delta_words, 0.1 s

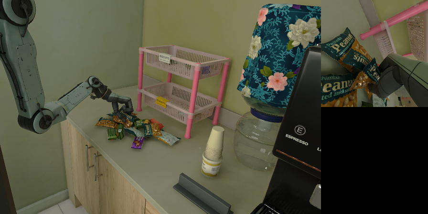R -139 583 1129, 41 86 -31, 76 -14 63, 2, tips 20 38 147, 22 68 148, 8 52 83, -13 48 74. Base. Camera 632, 3 40 91, 100 -8 0

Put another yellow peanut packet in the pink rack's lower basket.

R up 26 close 2t500506499i501495498m500500496r500501497 B500500500
